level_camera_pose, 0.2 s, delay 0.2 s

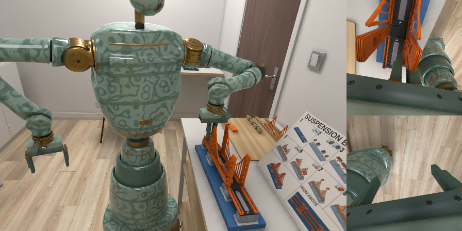R -461 586 685, 0 100 0, -92 0 -40, 110. L 184 473 789, -1 100 1, -99 -1 -15, 10. Base. Camera 1376, 2 44 90, 100 -5 0
R385647421500600500408500460110 L546618447499600501401499485010 B500500500

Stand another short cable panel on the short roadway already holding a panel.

L549602449499600501401499485010
